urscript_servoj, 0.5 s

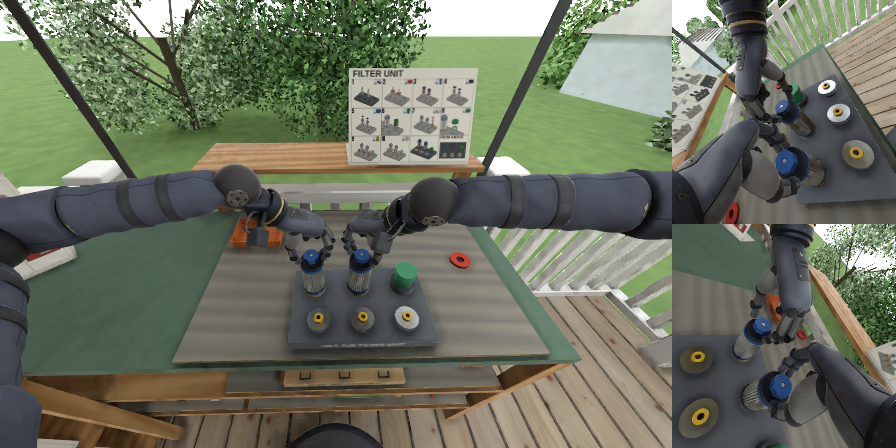R joints 107 40 -106 120 77 -48 38, 468 -38 1016, 0 0 -100, 65 76 0, 42, tips 15 18 124, 23 75 125, 6 75 125, -10 40 65, -22 39 59. L joints 95 49 -92 117 94 -53 0, 459 78 1015, 0 1 -100, -37 93 1, 43, tips 15 -18 124, 24 -75 125, 6 -76 125, -10 -40 65, -21 -39 60. Torso joints 691. Base. Head 3 42. Camera 133 4 1409, 74 4 -67, 5 -100 0
servoj([1.8722, 0.6911, -1.8504, 2.0906, 1.3408, -0.8389, 0.6662]) # right
rq_move(143) # right
set_thumb([0.015, 0.018, 0.124]) # right
set_index([0.023, 0.075, 0.125]) # right
set_middle([0.006, 0.075, 0.125]) # right
set_ring([-0.010, 0.040, 0.065]) # right
set_little([-0.022, 0.039, 0.059]) # right
servoj([1.6597, 0.8514, -1.6133, 2.0423, 1.6370, -0.9262, -0.0070]) # left
rq_move(141) # left
set_thumb([0.015, -0.018, 0.124]) # left
set_index([0.024, -0.075, 0.125]) # left
set_middle([0.006, -0.076, 0.125]) # left
set_ring([-0.010, -0.040, 0.065]) # left
set_little([-0.021, -0.039, 0.060]) # left
set_torso([0.691])
set_base([0.000, 0.000, 0.0000])
set_head([0.0510, 0.7321])

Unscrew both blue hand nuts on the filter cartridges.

servoj([1.9100, 0.4321, -1.8449, 2.1332, 1.1232, -1.4396, 1.8432]) # right
rq_move(142) # right
set_middle([0.006, 0.076, 0.125]) # right
set_ring([-0.010, 0.040, 0.066]) # right
set_little([-0.021, 0.039, 0.059]) # right
servoj([1.4391, 0.6271, -1.3286, 1.6475, 2.0564, -1.4643, -1.1187]) # left
rq_move(142) # left
set_middle([0.007, -0.076, 0.125]) # left
set_ring([-0.010, -0.040, 0.066]) # left
set_base([0.000, 0.000, -0.0003])
